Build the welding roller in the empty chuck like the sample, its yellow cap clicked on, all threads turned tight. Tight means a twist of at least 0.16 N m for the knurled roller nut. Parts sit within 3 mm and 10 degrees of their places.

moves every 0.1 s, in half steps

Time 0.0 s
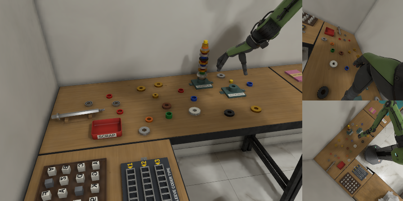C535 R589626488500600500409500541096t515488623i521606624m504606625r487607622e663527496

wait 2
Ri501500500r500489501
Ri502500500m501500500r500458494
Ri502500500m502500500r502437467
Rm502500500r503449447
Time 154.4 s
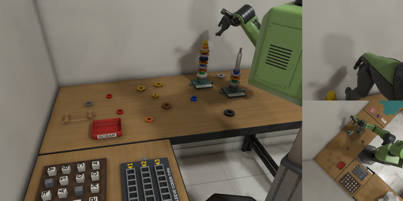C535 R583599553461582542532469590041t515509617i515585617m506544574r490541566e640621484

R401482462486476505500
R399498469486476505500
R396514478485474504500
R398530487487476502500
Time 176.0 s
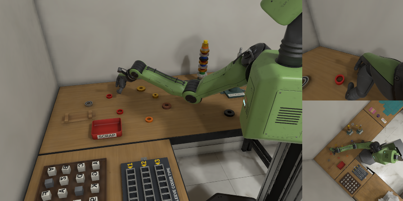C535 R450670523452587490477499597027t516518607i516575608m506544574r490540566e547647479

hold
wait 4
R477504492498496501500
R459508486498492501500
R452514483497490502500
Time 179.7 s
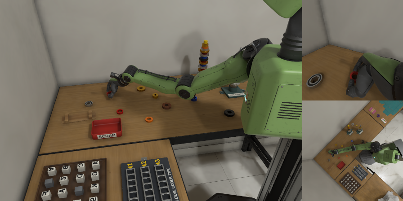C535 R438674519451586484469500595015t517525607i517566608m506545564r490541556e538638474

R500452500e500460500
R500448500e500458500
R500452500e501458502
R500456500e500458500
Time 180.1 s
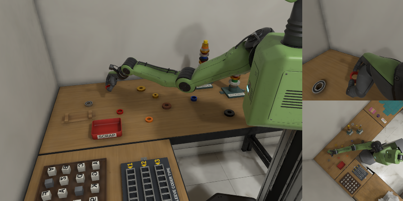C535 R438664519451586484469500595015t517525607i517566608m506545563r490543556e538629474

R500458500e500458500
R500458500e500458500
R500458500e500458500
R500456500e500458500
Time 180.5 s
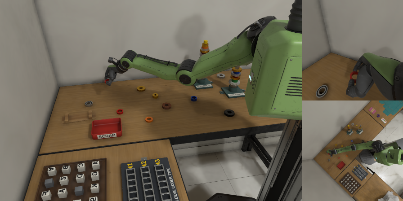C535 R438656519451586484469500595015t517525607i517566608m506545563r490543556e538620474

R500458500e500458500
R500456500e500458500
R500458500e500458500
R500460500e502460499
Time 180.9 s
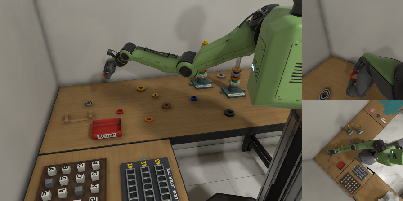C535 R438646519451586484469500595015t517525607i517566608m506545563r490543556e538611474

R502458499e500460500
R502458499e502458499
R500454500e500456500
R500458500e500458500
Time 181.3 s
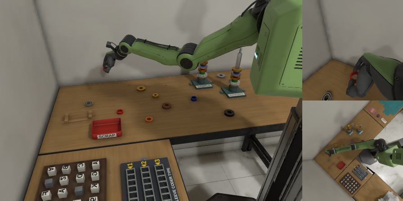C535 R438638519451586484469500595015t517525607i517566608m506545563r490543556e538602474

R499458498e500458500
R500458500e500458500
R500458500e500458500
R500460500e500460500
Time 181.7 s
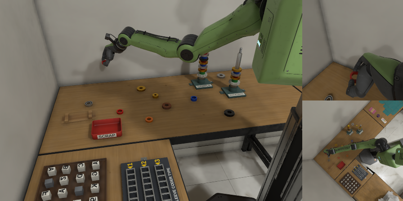C535 R438628519451586484469500595015t517525607i517566608m506545563r490543556e538593474

R500460500e500460500
R500458500e500460500
R500458500e500460500
R500460500e500460500
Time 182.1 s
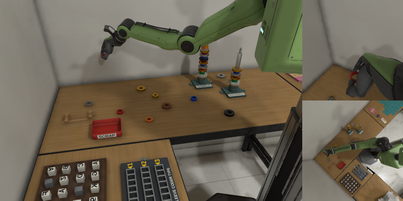C535 R438620519451586484469500595015t517525607i517566608m506545563r490543556e538584474

R500462500e500460500
R500466500e502460499
R500474497e502464499
R500484497e502478499
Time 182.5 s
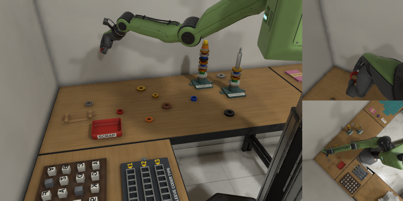C535 R438613519451586484469500595015t517525607i517566608m506545563r490543556e538576474

R500494500
hold
hold
hold
hold
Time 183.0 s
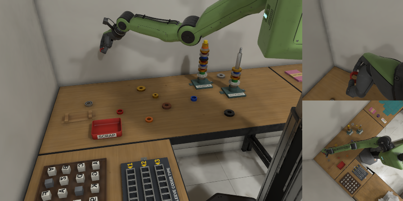C535 R438612519451586484469500595015t517525607i517566608m506545563r490543556e538575474

R523496500498506501500
R548492501497512502500
R570488500497516502500
R584484499497518502500
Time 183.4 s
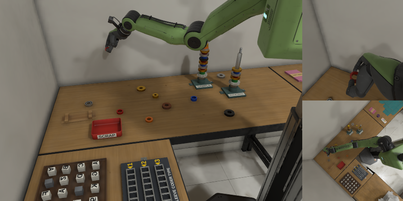C535 R446611519449585486476501597015t517525607i517566608m506545563r490543556e547582476

R594482494495522504500t501508496
R595482493495522504500
R588482491497520502500
R576484491496518501500
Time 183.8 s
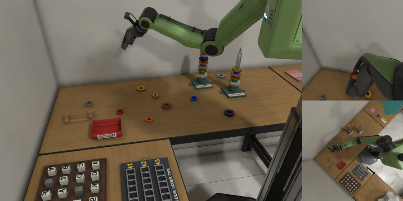C535 R466607518445583493491503600015t518526607i517566608m506545563r490543556e564590480

R557488492497514500500
R539494495498510501500
R519496496
R506498498
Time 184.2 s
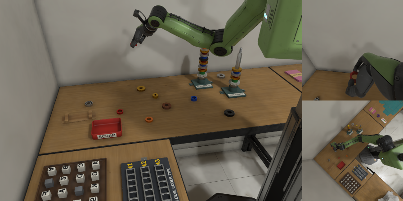C535 R475605517444582496499504600015t518526607i517566608m506545563r490543556e572591483

hold
hold
hold
B500500494
B500500483
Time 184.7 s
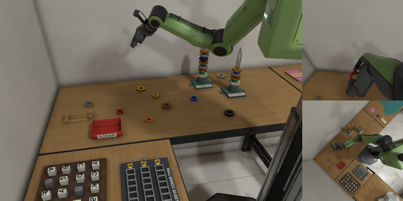C535 R476605518444583496500504600015t518526607i517566608m506545563r490543556e572591483

B500500470
R503500500 B500500458
R504500502 B500500448
B500500438
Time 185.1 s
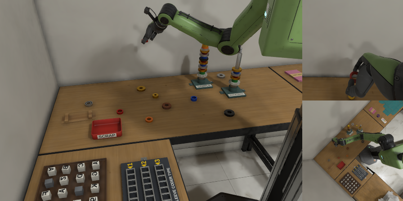C535 R491605532444583503511504599015t518526607i517566608m506545563r490543556e583591486

R501498502500500500500 B500500431
B500500426
Rt499507497 B500500423
R502500499 B500500421
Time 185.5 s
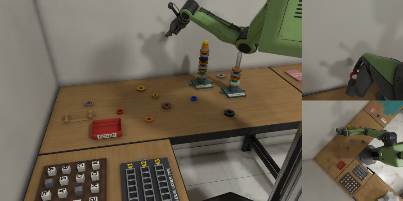C535 R519605550445583513529504596015t518526607i517566608m506545563r490543556e604591488

B500500421
B500500424
B500500429
B500500435
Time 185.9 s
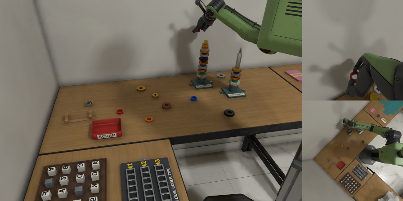C535 R558605565450583525550504586015t518526607i517566608m506545563r490543556e626591486

B500500443
B500500453
R497498500 B500500464
B500500475
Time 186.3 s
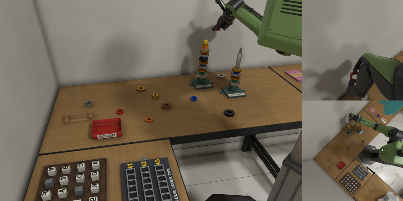C535 R587605570454583533563504577015t518526607i517566608m506545563r490543556e639591481

B500500488
R497500500
hold
hold
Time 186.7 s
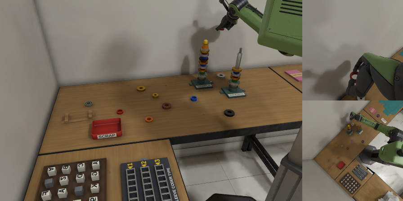C535 R592605570455583534566504575015t518526607i517566608m506545563r490543556e641591480

hold
hold
R513502468500500497500
R525502434502498496500
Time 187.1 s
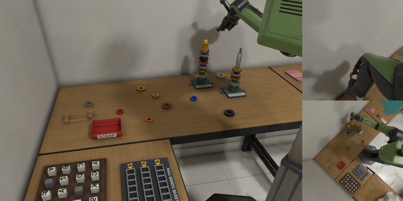C535 R593606566456583534566503575015t518526607i517566608m506545563r490543556e643591479

R536502408504498495500
R541500399502496493500
R542500396502496493500
R538502398501496494500
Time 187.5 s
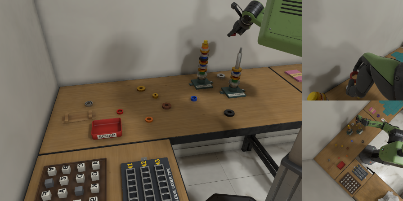C535 R602605545459584535564499577015t518526607i517566608m506545563r490543556e660592469

R534508409499496496500
R528514424498496497500
R518520444496494498500
R508526464497494500500
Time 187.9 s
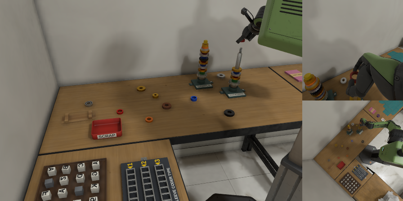C535 R608608531459585532561499579015t518526607i517566608m506545563r490543556e675586461

R503530480497492500500
R500530490497490500500
R499530496498490501500
R499528498500490500500
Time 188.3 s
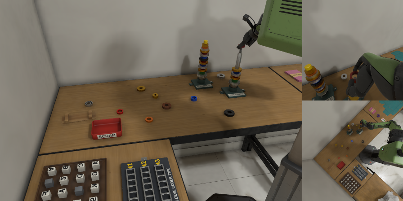C535 R608614529457586529556500583015t518526607i517566608m506545563r490543556e679585457

R499526498500490500500
R499528498500490500500
R500528500500490500500
R500528500500490500500
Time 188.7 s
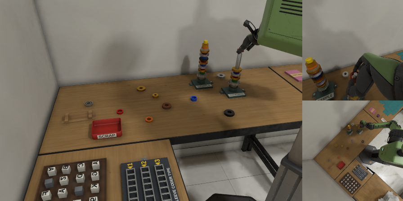C535 R608620528455586526550500587015t518526607i517566608m506545563r490543556e680585455

R499530498500490500500
R499534498500488500500
R500546500500486500500
R500560500500484500500
